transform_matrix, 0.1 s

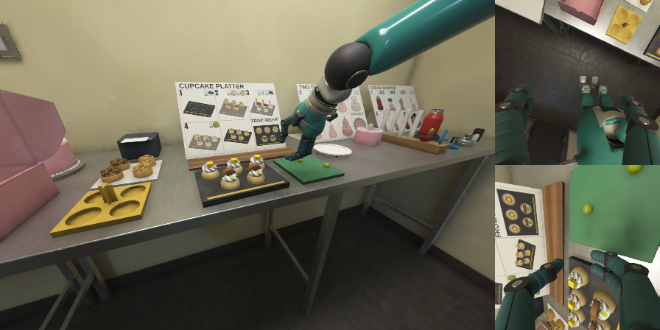R 462 -442 84, 59 -17 -79, -78 15 -61, 39, tips 0 -29 145, 12 27 146, -12 27 147. L 382 215 412, -1 -1 -100, 0 -100 1, 126, tips 0 75 145, 12 -74 147, -12 -74 147. Base. Head -39 24. Camera 179 -59 232, 71 -58 -41, -63 -77 0
right matrix: -0.224 -0.778 0.587 0.462 -0.974 0.151 -0.171 -0.442 0.044 -0.610 -0.791 0.084; gripper: 0.039; thumb: 0.000 -0.029 0.145; index: 0.012 0.027 0.146; middle: -0.012 0.027 0.147
left matrix: 1.000 0.000 -0.006 0.382 0.000 -1.000 -0.005 0.215 -0.006 0.005 -1.000 0.412; gripper: 0.126; thumb: 0.000 0.075 0.145; index: 0.012 -0.074 0.147; middle: -0.012 -0.074 0.147
base: 0.000 0.000 0.000
head: -0.687 0.420

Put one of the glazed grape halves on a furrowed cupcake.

right matrix: -0.456 -0.759 0.465 0.460 -0.884 0.447 -0.137 -0.461 -0.104 -0.474 -0.875 0.081; middle: -0.012 0.028 0.146
